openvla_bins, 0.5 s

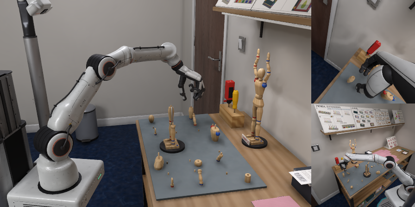R 192 -37 1627, 2 94 35, 98 -8 17, 40, tips 21 36 177, 34 97 178, 8 97 178, -14 57 94, -30 56 85. Camera 697, -3 -94 -35

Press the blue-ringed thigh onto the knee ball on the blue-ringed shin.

134 146 148 127 136 131 75 128 128 128 128 128 128 128 128 128 128 128 128 128 128 128
